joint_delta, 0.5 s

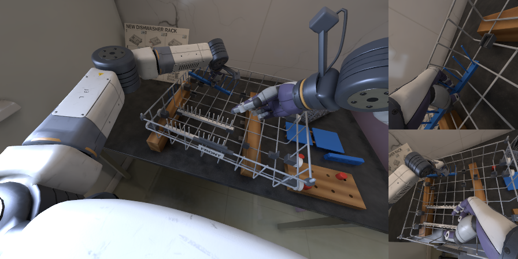R joints 86 47 -62 132 83 -76 128, 415 -19 259, -14 81 -57, 84 -20 -50, 27, tips 16 18 125, 15 76 126, 7 43 74, -10 40 66, -21 39 60. L joints 94 18 -97 67 62 -63 28, 733 96 110, 9 33 -94, -92 39 4, 6, tips 18 -36 123, 16 -60 125, 4 -55 125, -12 -50 120, -28 -54 110. Torso joints 565. Base. Camera 122 21 509, 59 17 -79, 28 -96 0

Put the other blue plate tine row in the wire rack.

R500500500500500500500501t500500500i500501500m500500500r500500500l500500500 L500544512546526536392494t498466482i504524489m501509495r501502499l500500500 B500500500
